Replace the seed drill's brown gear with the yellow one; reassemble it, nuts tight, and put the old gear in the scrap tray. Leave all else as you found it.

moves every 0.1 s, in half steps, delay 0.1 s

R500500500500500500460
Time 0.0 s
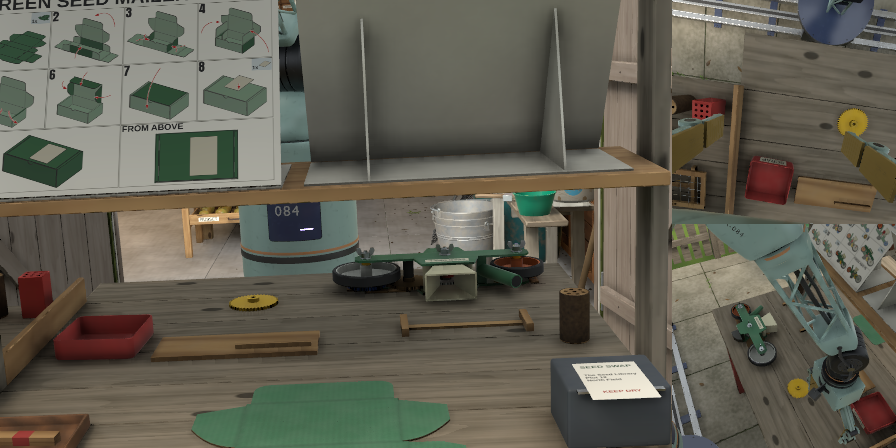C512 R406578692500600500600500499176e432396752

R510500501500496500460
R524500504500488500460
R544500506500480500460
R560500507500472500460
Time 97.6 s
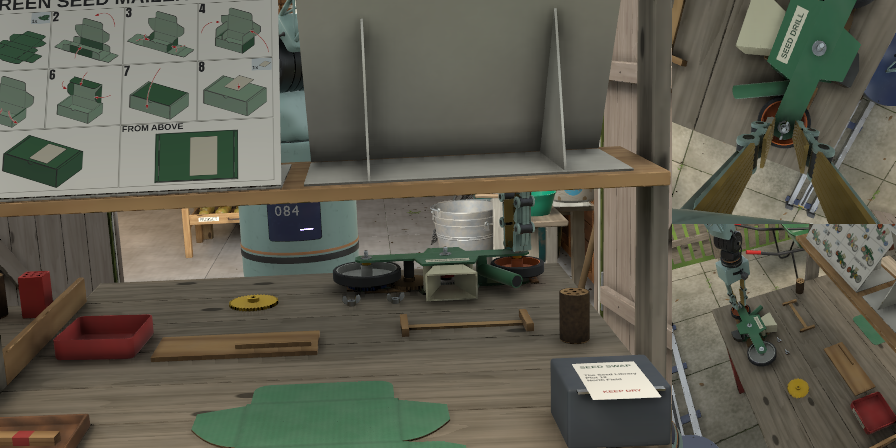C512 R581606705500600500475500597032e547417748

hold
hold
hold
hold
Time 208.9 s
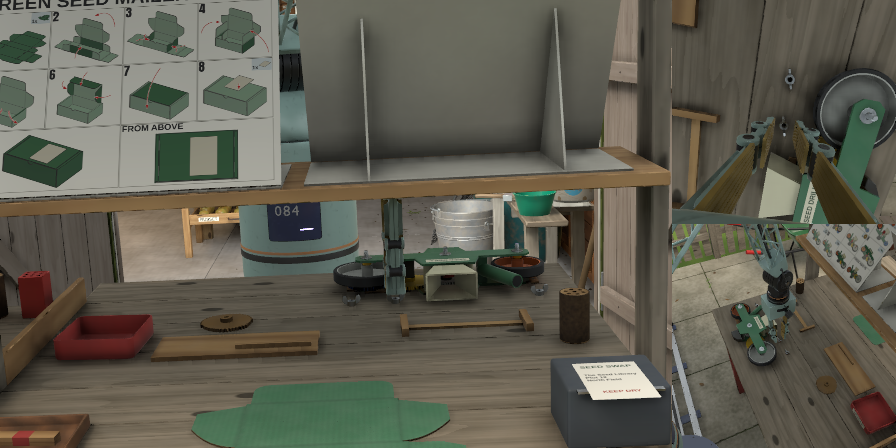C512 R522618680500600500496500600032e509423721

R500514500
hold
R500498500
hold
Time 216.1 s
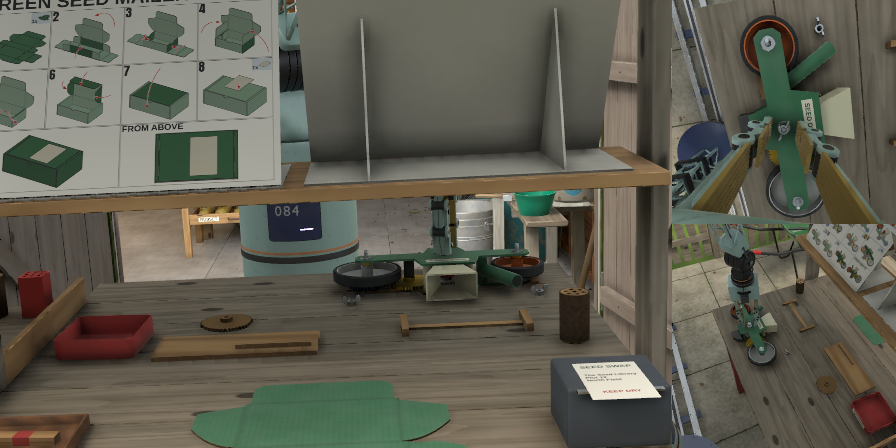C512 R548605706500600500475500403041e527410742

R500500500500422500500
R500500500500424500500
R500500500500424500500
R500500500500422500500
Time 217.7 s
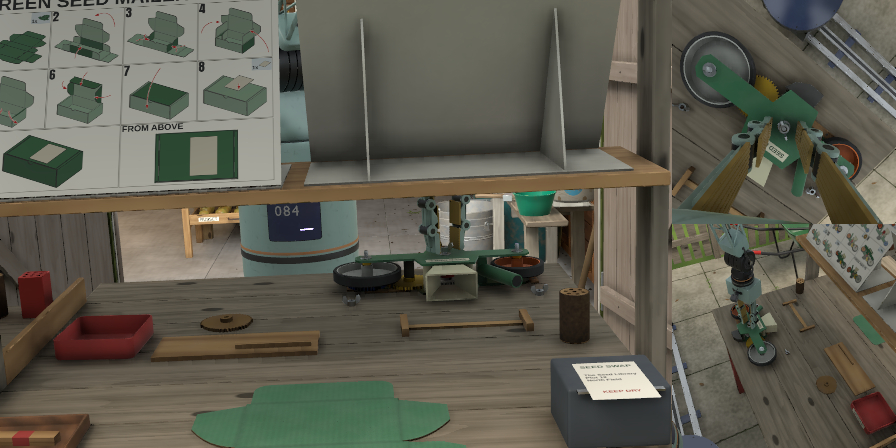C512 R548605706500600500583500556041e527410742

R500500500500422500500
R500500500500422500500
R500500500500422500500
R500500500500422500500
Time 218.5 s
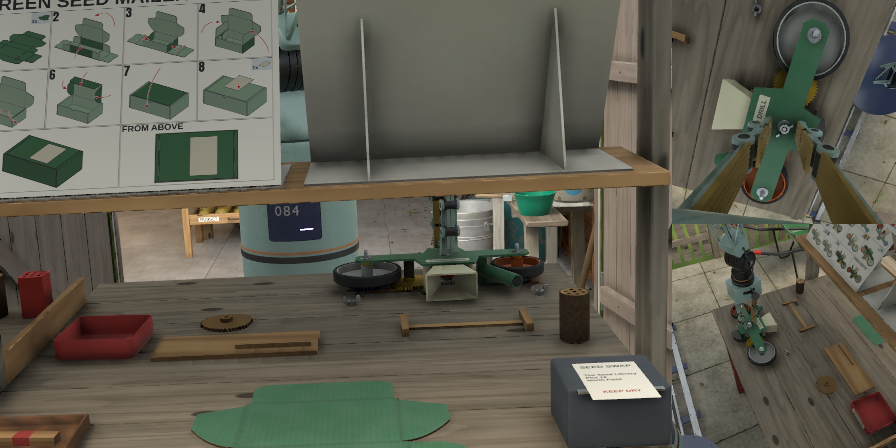C512 R548605706500600500477500597041e527410742

R500500500500424500500
R500500500500424500500
R500500500500422500500
R500500500500422500500
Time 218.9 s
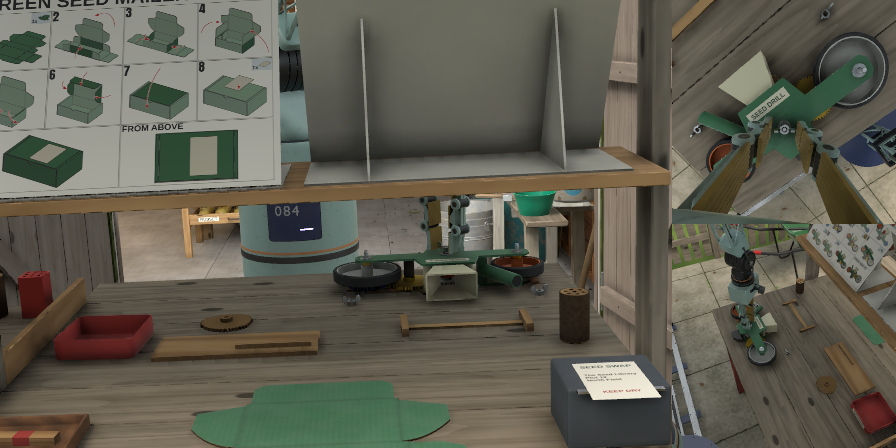C512 R548605706500600500426500567041e527410742

R500500500500424500500
R500500500500422500500
R500500500500422500500
R500500500500424500500
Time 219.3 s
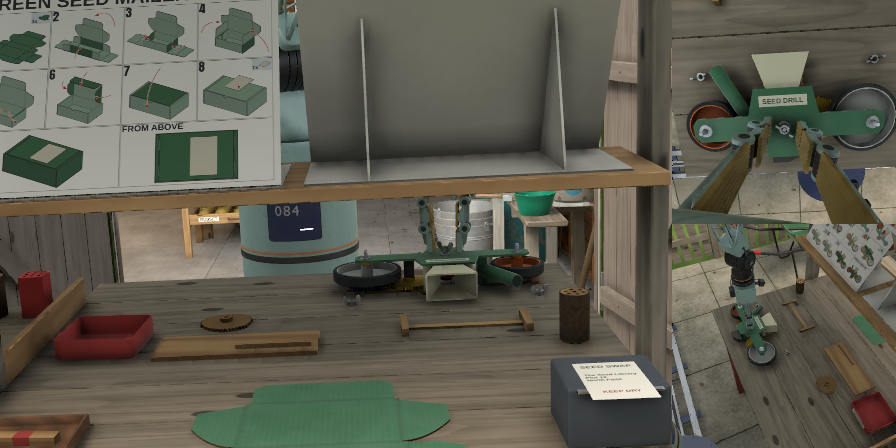C512 R548605706500600500401500513041e527410742

R500500500500434500500
R500500500500462500500
hold
hold
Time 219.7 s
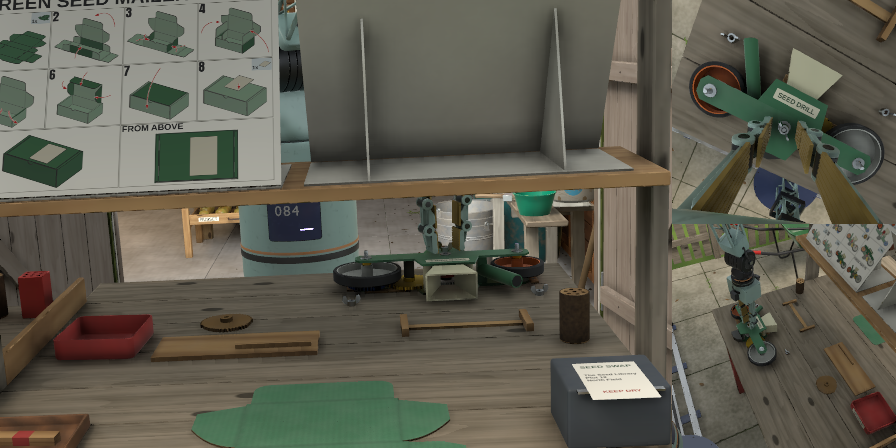C512 R548605706500600500406500467041e527410742

R500500500500500500460
hold
hold
hold
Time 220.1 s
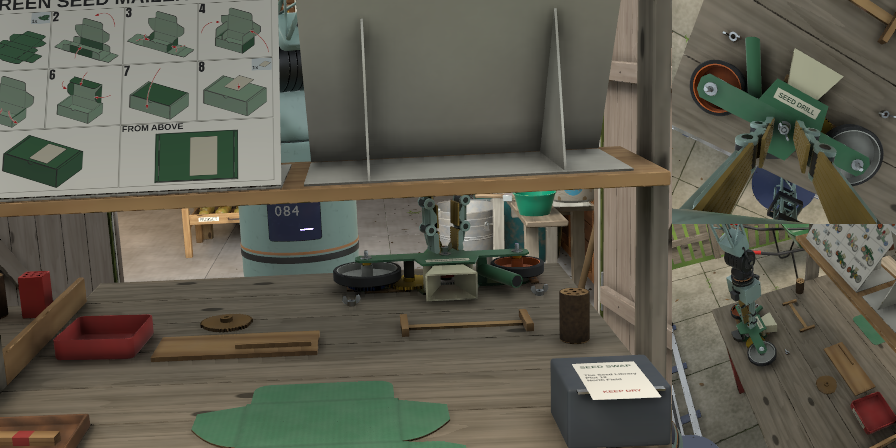C512 R548605706500600500406500466028e527410742

hold
hold
R500500500500502500500
R500500500500526500500
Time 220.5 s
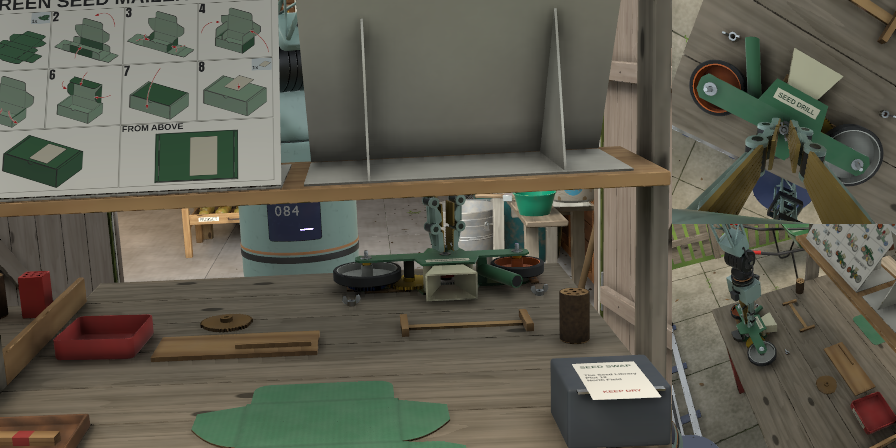C512 R548605706500600500406500466015e527410742

R500500500500558500500
R500500500500576500500
R500500500500580500500
R500500500498580500500
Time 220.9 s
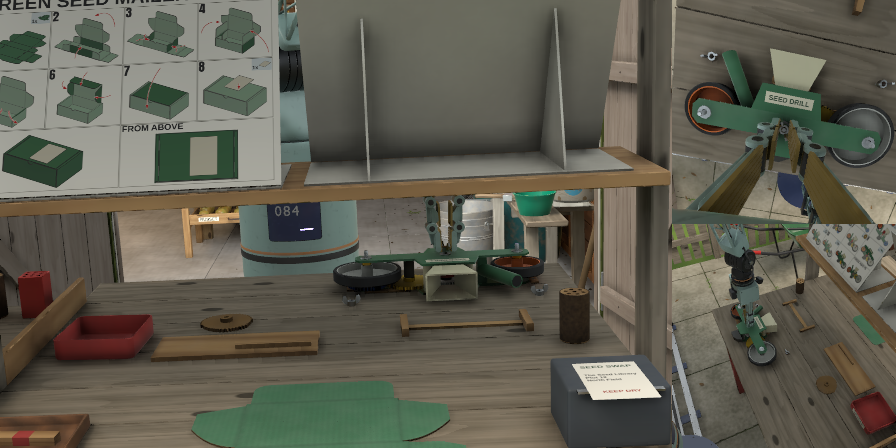C512 R548605706500600500400500504015e527410742

R500500500498580500500
R502500500500580500500
R502500500502580498500
R502500500500582498500
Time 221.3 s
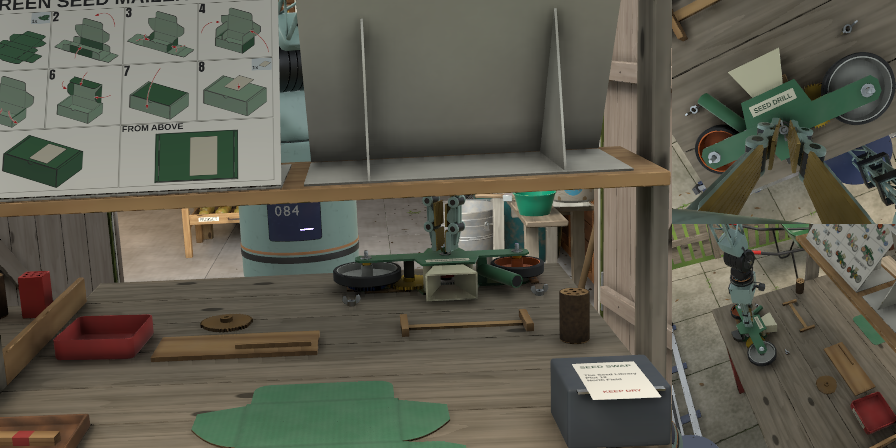C512 R547605706499600500421499561015e527410742

R500500500498582500500
R500500500500580500500
R502500500500578498500
R502500500500580500500
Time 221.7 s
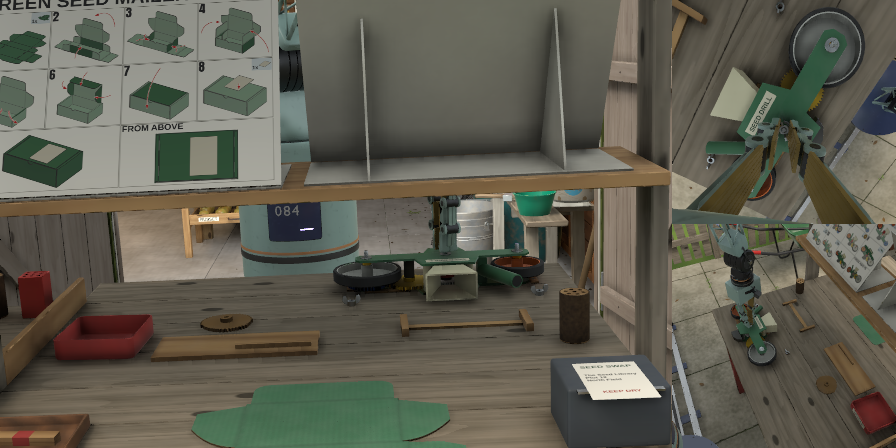C512 R547605706500600500472500596015e527410742

R502500498500580502500
R502500498500580500500
R502500498498580496500
R502500498498580498500
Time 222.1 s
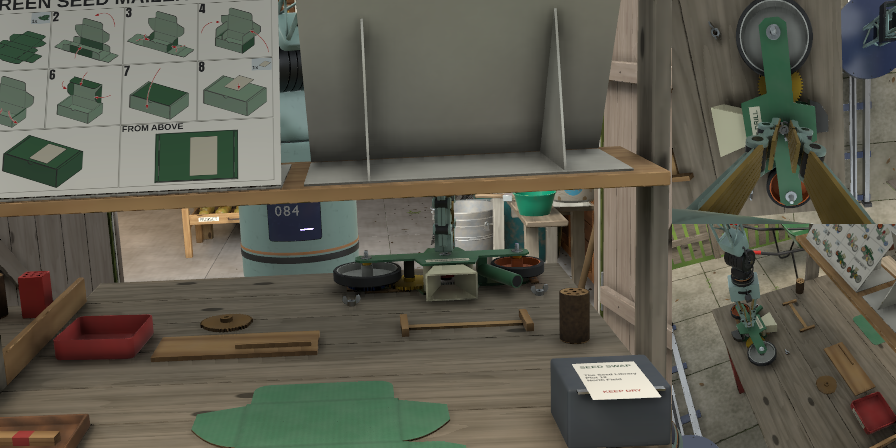C512 R547605706500600500540500592015e527410742

R500500498500580500500
R502500498500580500500
R502500498500580500500
R502500498500580500500
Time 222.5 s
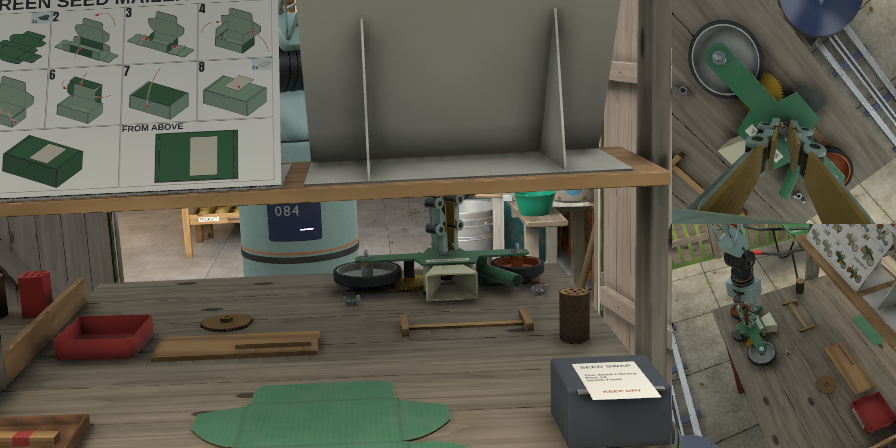C512 R547605706500600500582500557015e527410742

R500500498498580500500
R500500498498580500500
R500500498500580500500
R500500498500580500500
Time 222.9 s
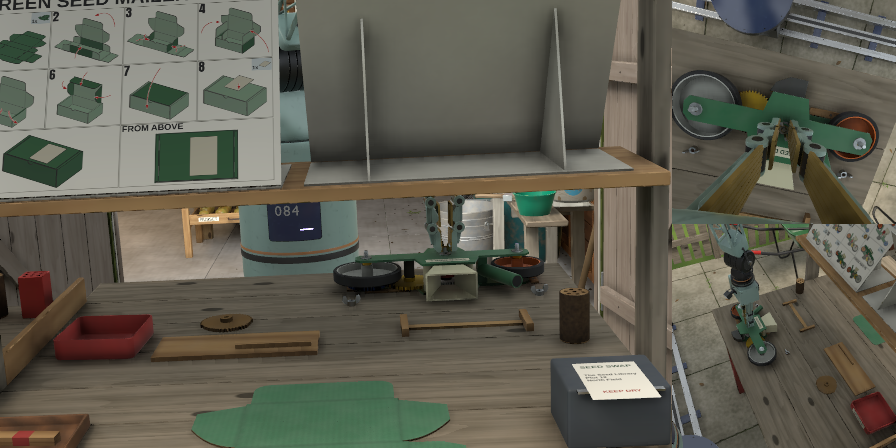C512 R548606706500600500600500499015e527410742

R500500498498580500500
R500500498500578500500
R500500498500578498500
R500500498500580500500
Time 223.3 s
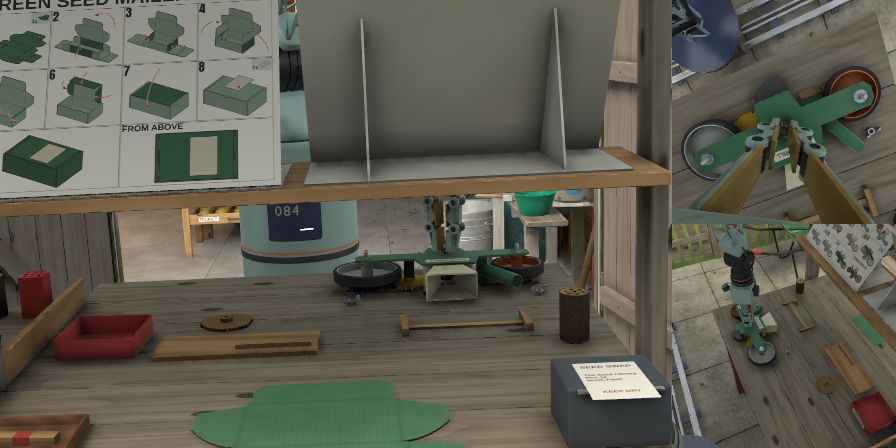C512 R548606706500600500581500441015e527410742

R500500498498580502500
R500500498498580502500
R500500500500580498500
R500500500500580498500
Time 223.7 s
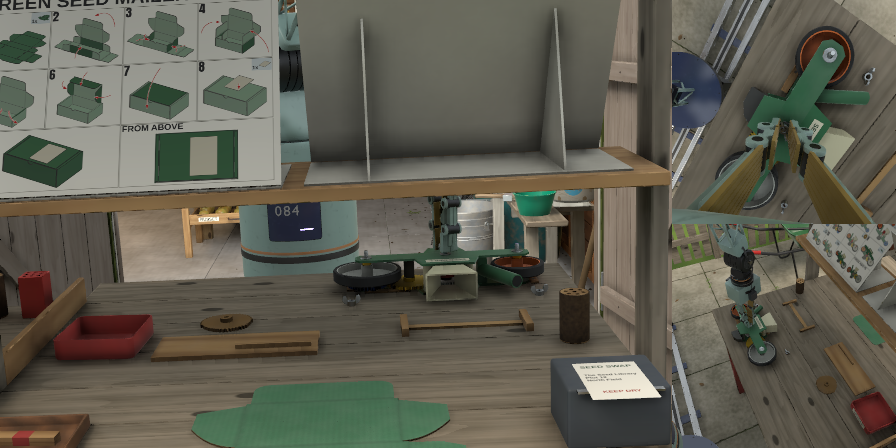C512 R548606706499600500523500403015e527411742

R500500500498580500500
R500500500500580502500
R500500500500580500500
R500500500500580498500
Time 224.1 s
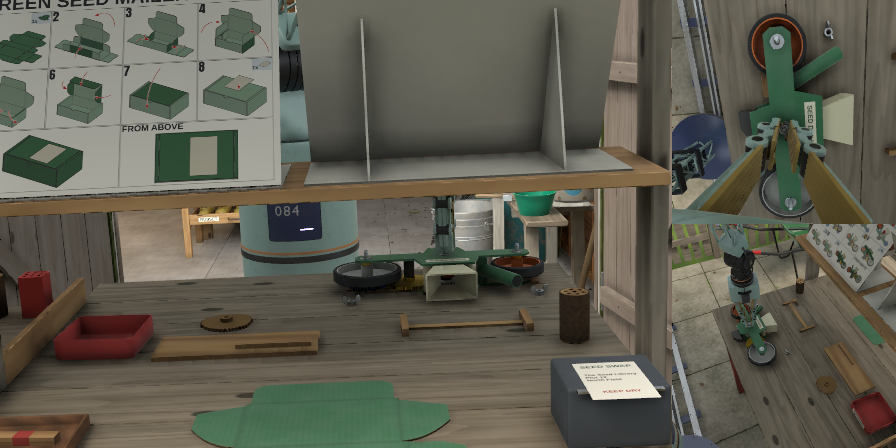C512 R548606706499600500470500405015e528411742

R500500500500578500500
R500500500500556500500
hold
R500498500500504500500
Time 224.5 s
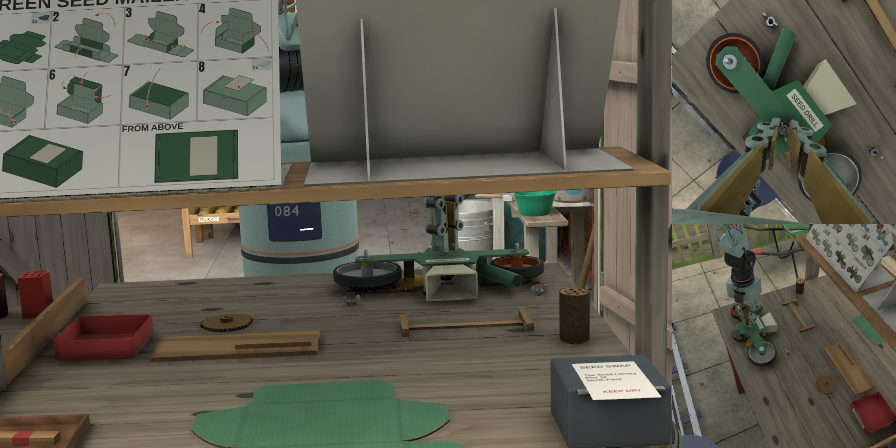C512 R548606706500600500423500436015e527410742

hold
R500498500500500500526
R500498500500496500500
R500498500500490500500
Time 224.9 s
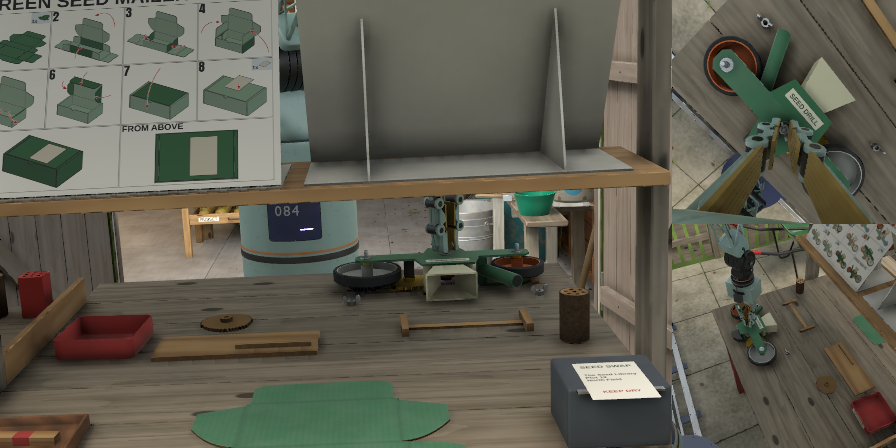C512 R548606706500600500423500436015e527410742

R500500500500478500500
R500500500500466500500
R500500500500450500500
R500500500500432500500
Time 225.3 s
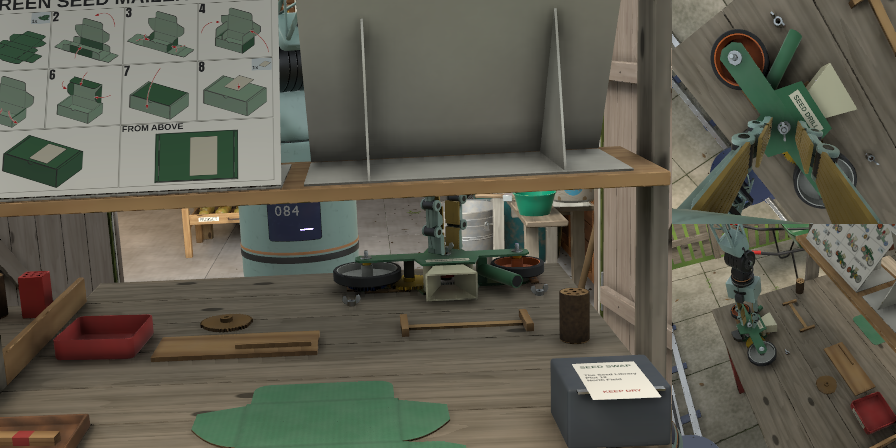C512 R548606706500600500435500424041e527410742

R500502500500424500500
R500500500500422500500
R500498500500422500500
R500500500500422500500
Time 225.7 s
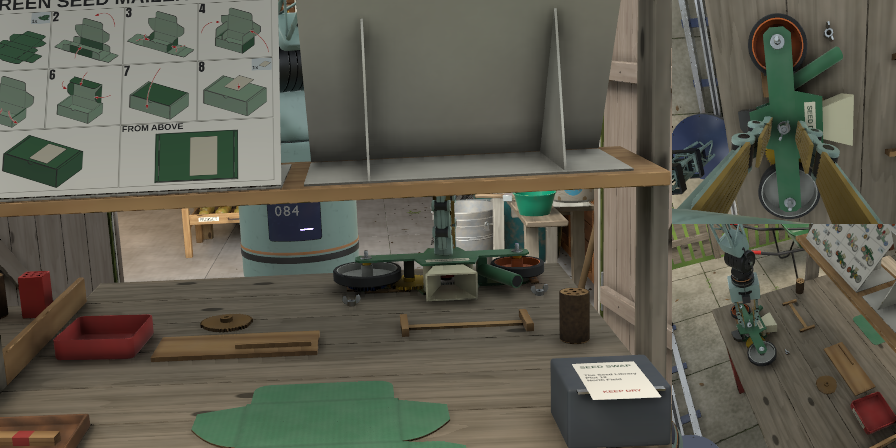C512 R548605706500600500492500400041e527410742

R500502500500422500500
R500500500500422500500
R500500500500422500500
R500500500500424500500
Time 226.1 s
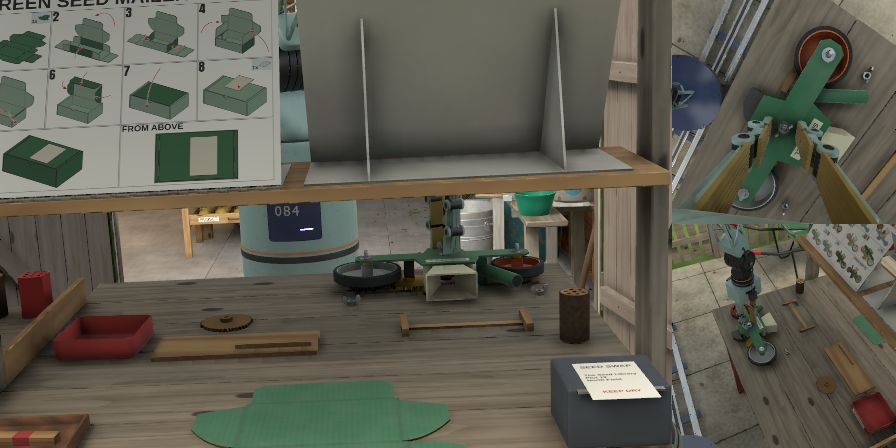C512 R548606706500600500544500410041e527410742

R500500500500422500500
R500500500500422500500
R500500500500422500500
R500500500500422500500
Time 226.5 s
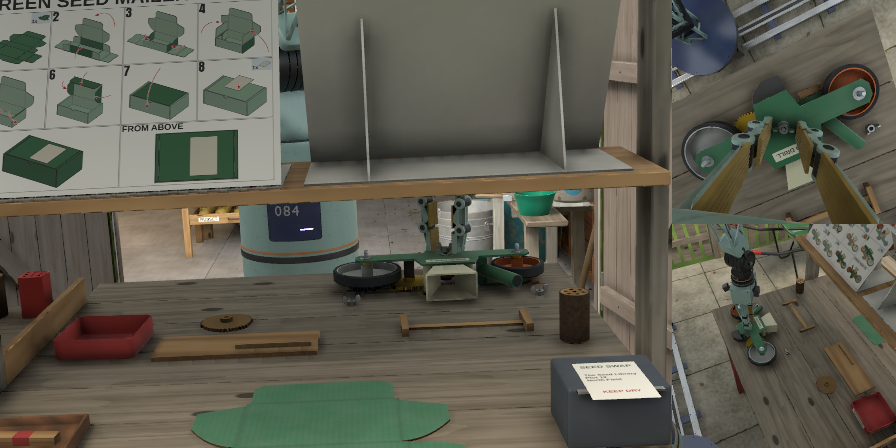C512 R548606706500600500587500451041e527410742

R500500500500422500500
R500500500500422500500
R500500500500424502500
R500500500500422502500
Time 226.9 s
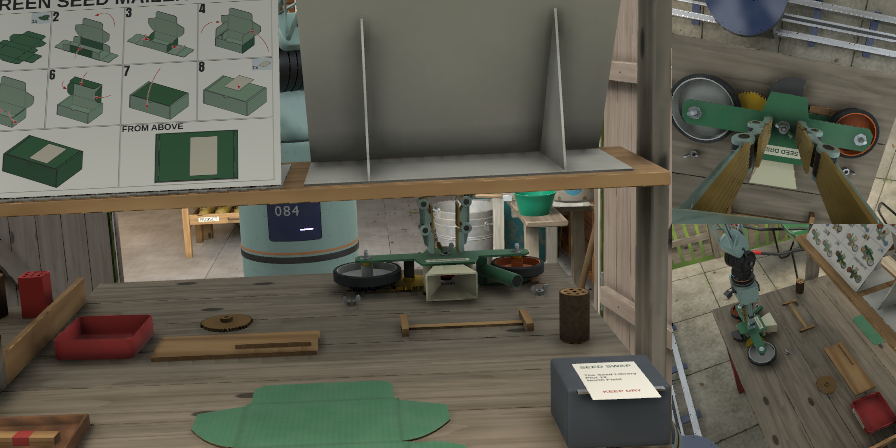C512 R548606706500600500600500509041e527410742

R500500500500422500500
R500500500500422500500
R500500500500422500500
R500500500500422500500
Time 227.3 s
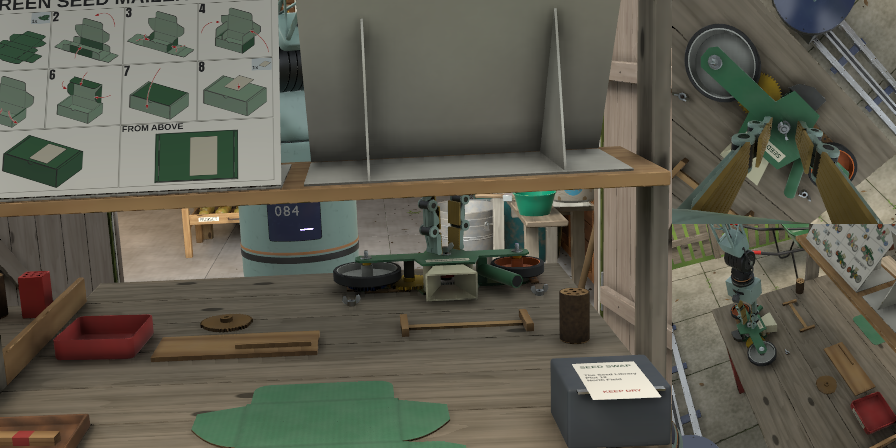C512 R548606706500600500571500570041e527410742

R500500500500424500500
R500500500500424500500
R500500500500422500500
R500500500500422500500
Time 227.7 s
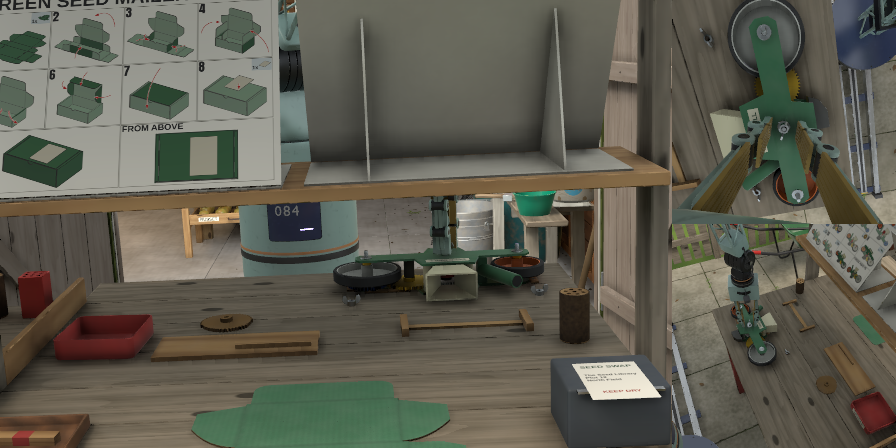C512 R548606706500600500527500596041e527410742

R500500500500422500500
R500500500500422500500
R500500500500422500500
R500500500500424500500
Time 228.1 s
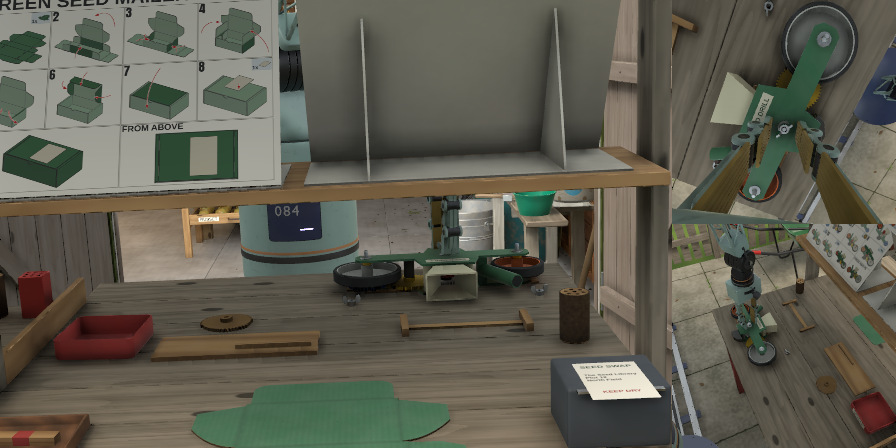C512 R548606706500600500467500594041e527410742

R500500500500422500500
R500500500500422500500
R500500500500422500500
R500500500500422500500
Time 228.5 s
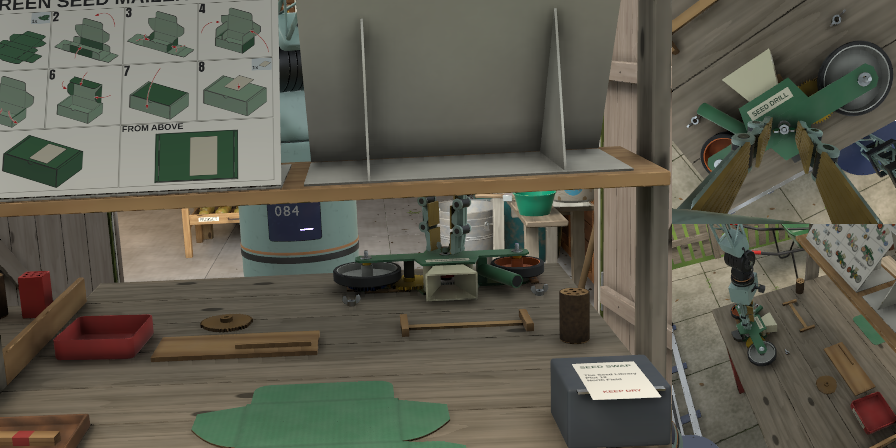C512 R548606706500600500419500559041e527410742

R500500500500424500500
R500500500500422500500
R500500500500422500500
R500500500500426500500
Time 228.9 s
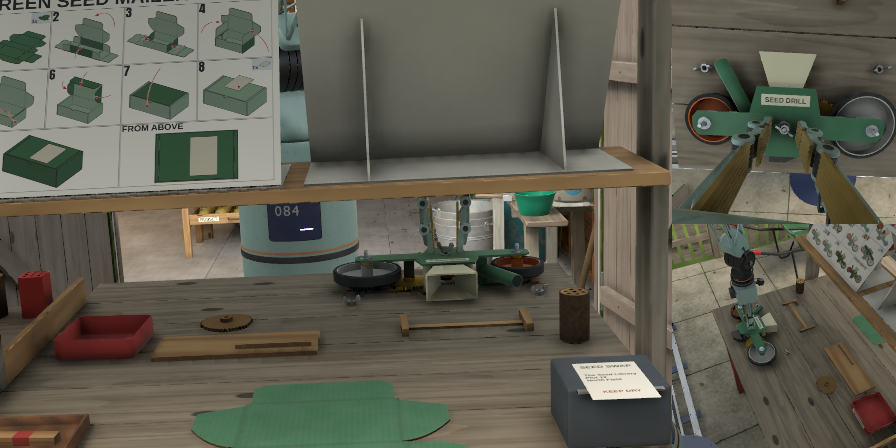C512 R548606706500600500400500502041e527410742

R500500500500452500500
hold
hold
R500500500500502500460
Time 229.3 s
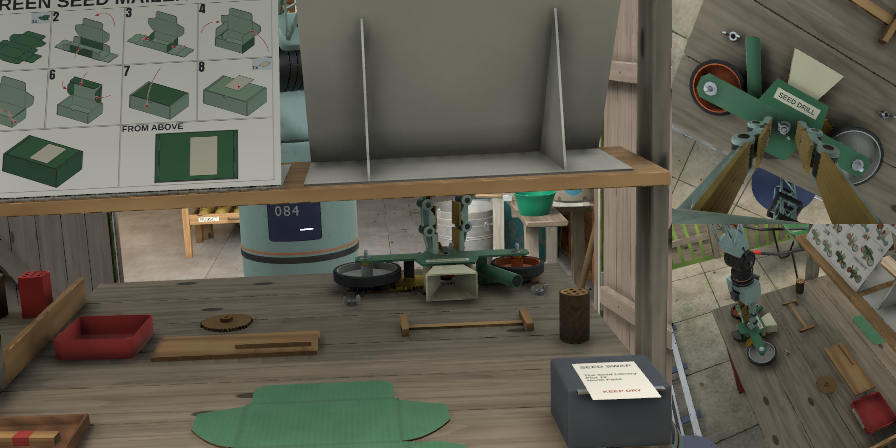C512 R548606706500600500406500466041e527410742

hold
hold
hold
hold
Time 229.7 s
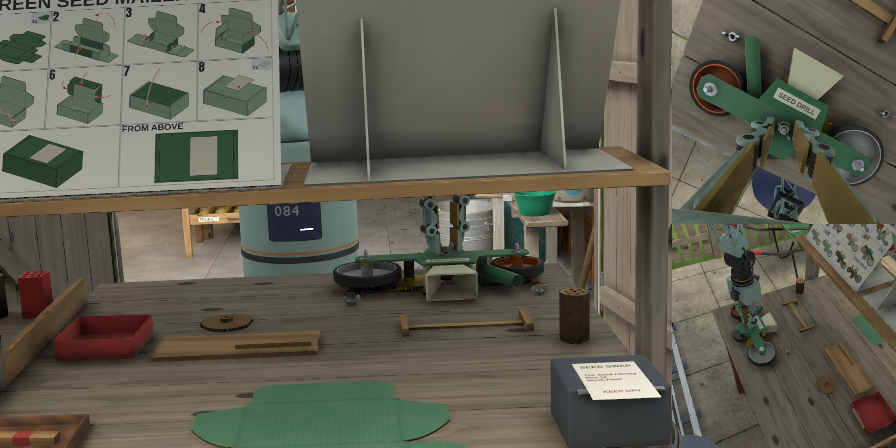C512 R548606706500600500406500467025e527410742

hold
R500500502500504500500
R500500502500530500500
R500500502500562500500
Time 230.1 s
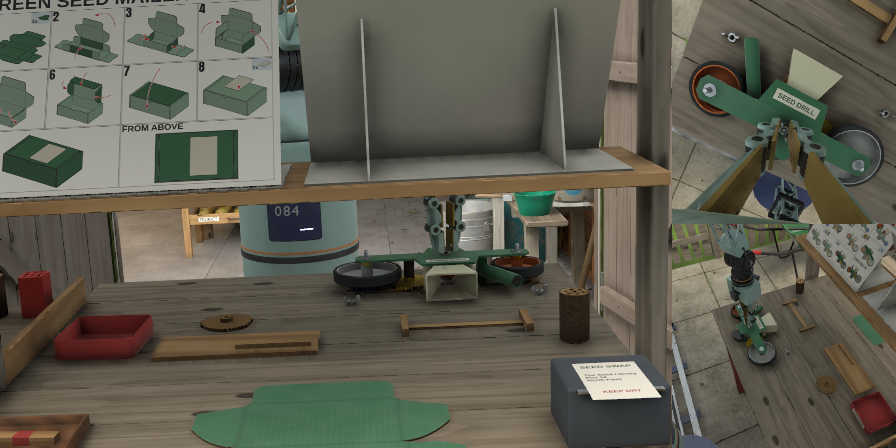C512 R548606706500600500405500468015e527410742

R500500502500578500500
R500500502500582500500
R500500502500582500500
R502500502500582500500
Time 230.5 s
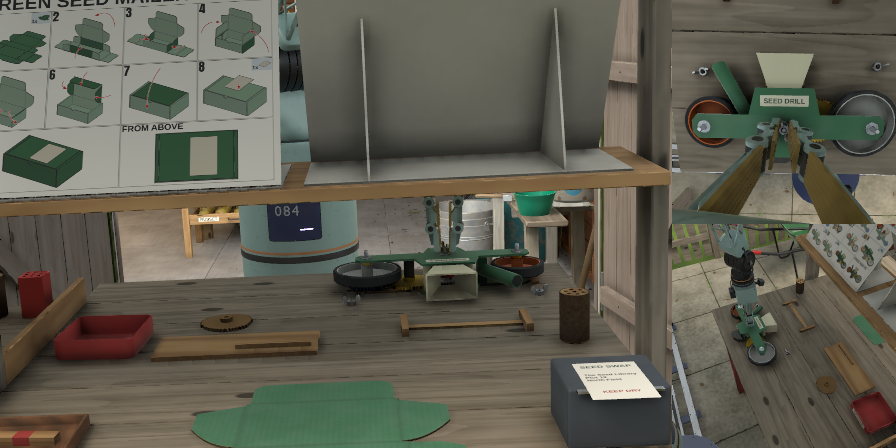C512 R547606706500600500402500521015e527410742

R502500502500582500500
R502500500500580498500
R502500500500582498500
R502500500500582498500
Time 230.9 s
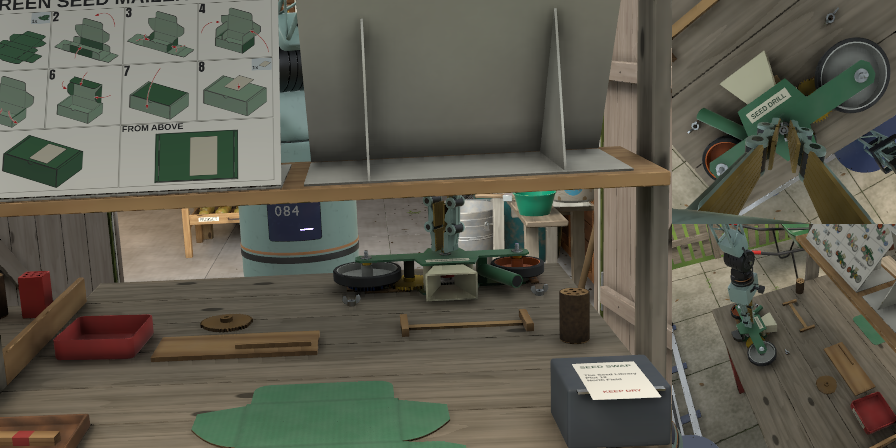C512 R547606706500600500433500574015e527410742

R502500500500580500500
R502500500500582498500
R502500500500582500500
R502500500500580500500
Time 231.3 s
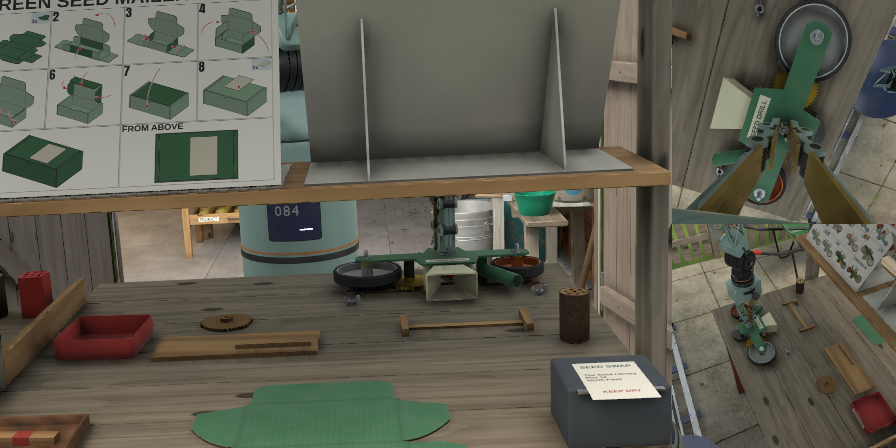C512 R547606706500600500489500599015e527410742

R502500498500580498500
R502500498498582498500
R502500498500582500500
R502500498500582500500
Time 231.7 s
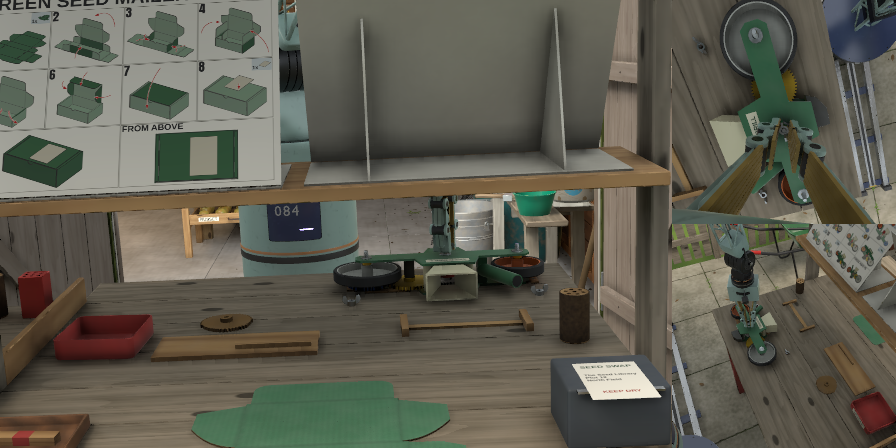C512 R547606706499600500556500583015e527411742

R502500498498582498500
R502500498498580500500
R502500496500580500500
R502500496500582498500
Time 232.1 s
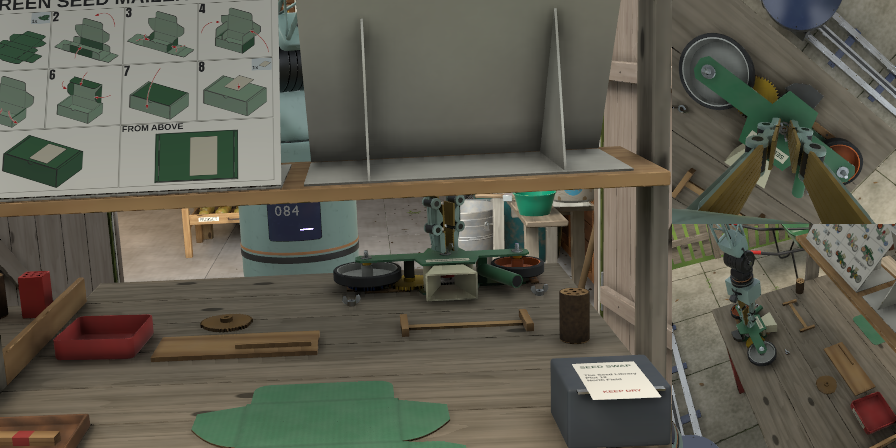C512 R547606706499600500591501542015e528411742

R500500498498582500500
R500500496498580500500
R500500498500580500500
R500500498500582498500
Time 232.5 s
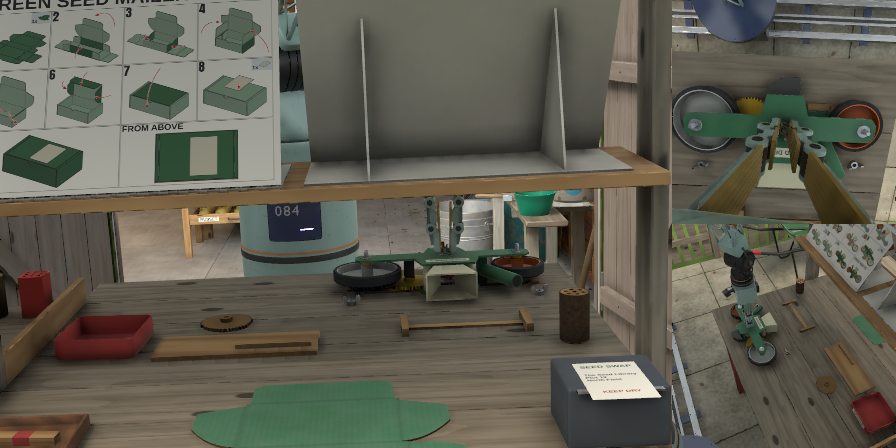C512 R548606706499600500598501481015e528411742

R500500498498582500500
R500500498498580500500
R500500498500580500500
R498500498500582500500
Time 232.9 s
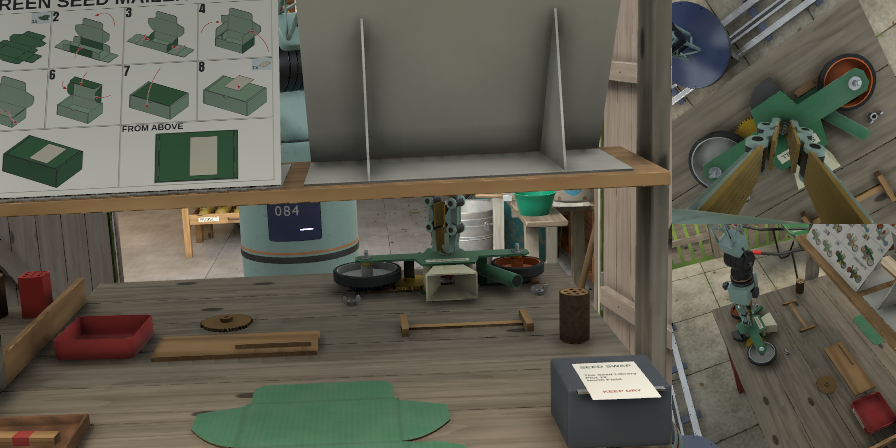C512 R548606706500600500569500427015e528411742

R498500498500582500500
R498500498500580500500
R498500498500582500500
R498500500500582502500
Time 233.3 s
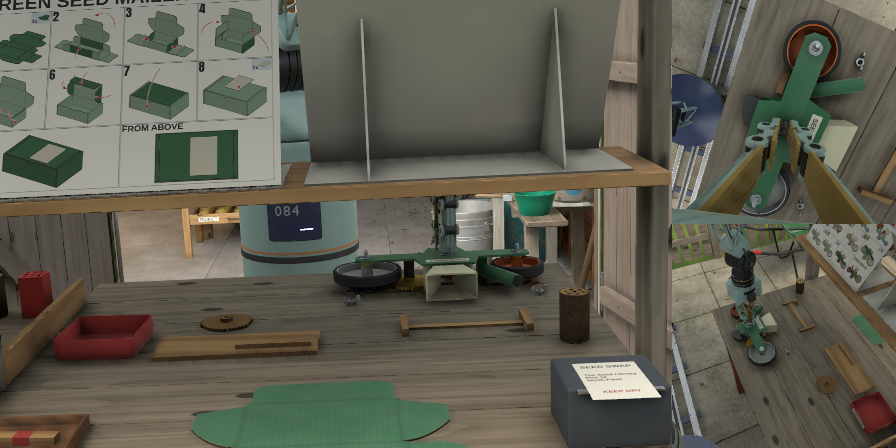C512 R548606706500600500505500400015e527411742

R498500500500580500500
R500500500500580500500
R498500500500580502500
R498500500500576502500
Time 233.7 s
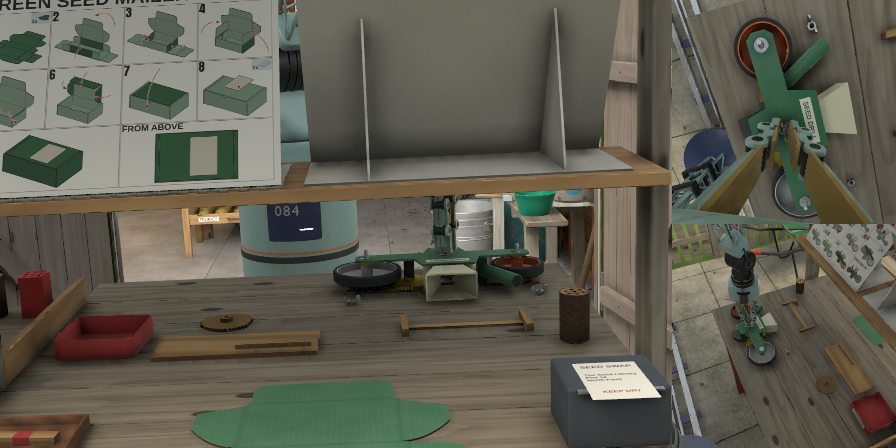C512 R548606706500600500453500412015e527411742

R500500500500550498500
hold
hold
R500500502500494500526
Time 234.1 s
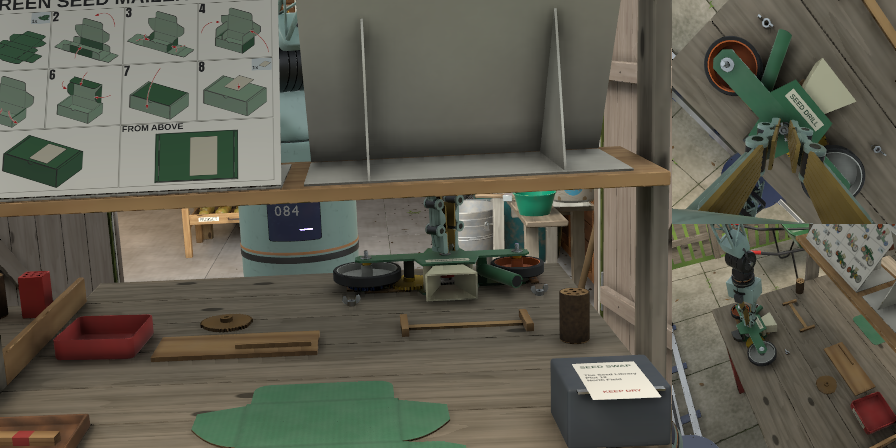C512 R548606706500600500424500435015e527411742

R500500502500488500500
R500500502500476500500
R500500500500462500500
R498500498500444500500
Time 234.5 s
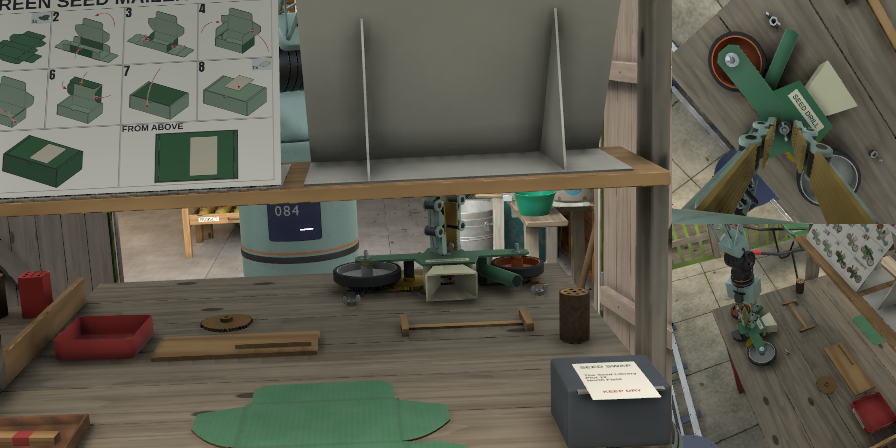C512 R548606706500600500434500425041e527411742

R500500500500428500500
R500500500500422500500
R500500500500422500500
R500500500500422500500
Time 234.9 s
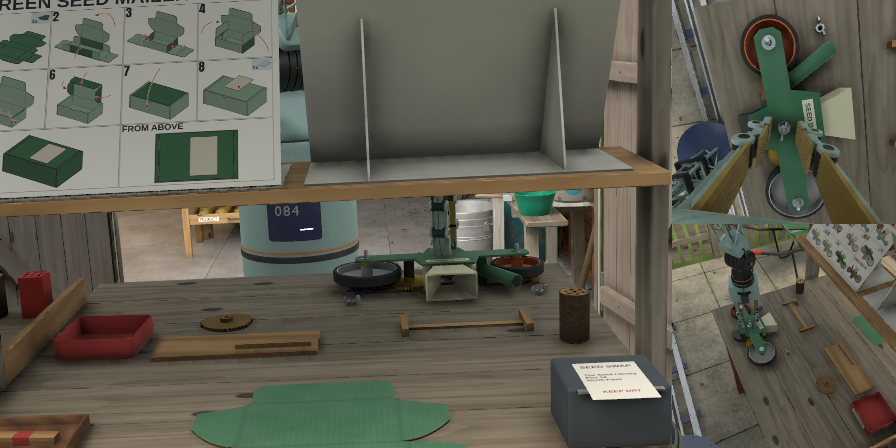C512 R548606706500600500475500403041e527411742

R500500500500422500500
R500500500500422500500
R500500500500424500500
R500500500500422500500
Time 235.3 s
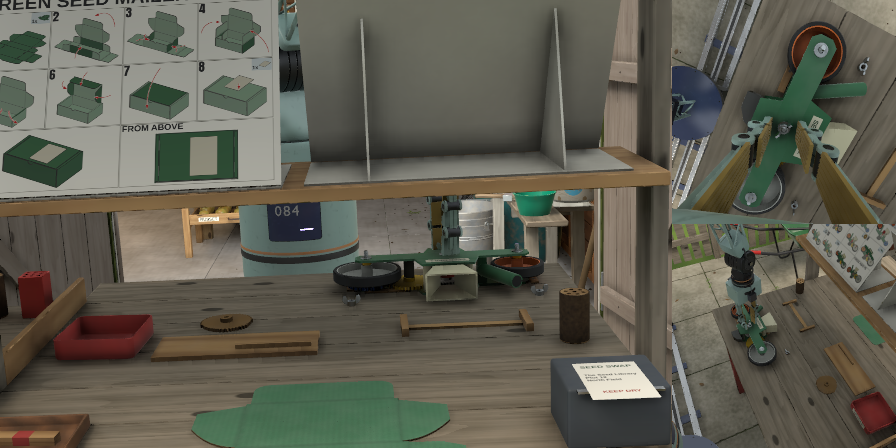C512 R548606706500600500542500409041e527411742

R500500500500422500500
R500500500500424500500
R500500500500424500500
R500500500500422500500
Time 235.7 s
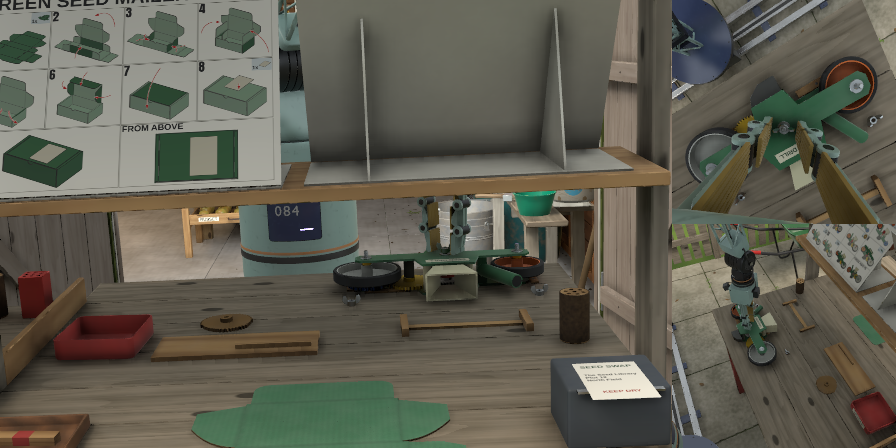C512 R548606706500600500582500442041e527411742

R500500500500422500500
R500500500500422500500
R500500500500422500500
R500500500500422500500
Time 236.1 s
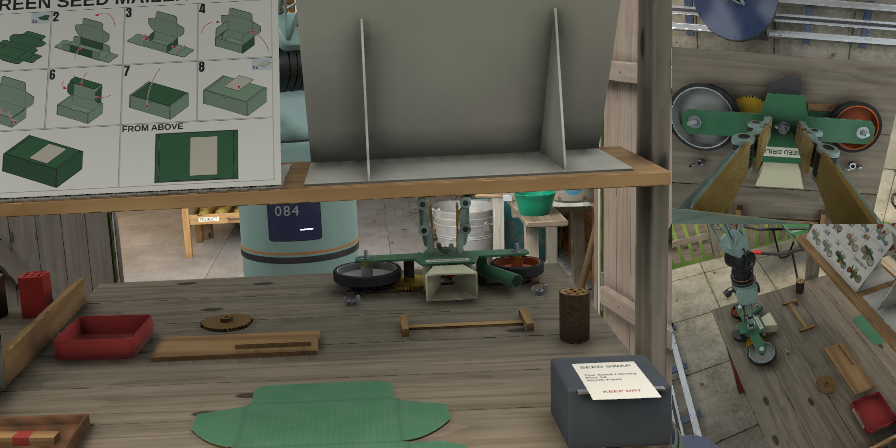C512 R548606706500600500600500499041e527411742

R500500500500422500500
R500500500500422500500
R500500500500422500500
R500500500500424500500
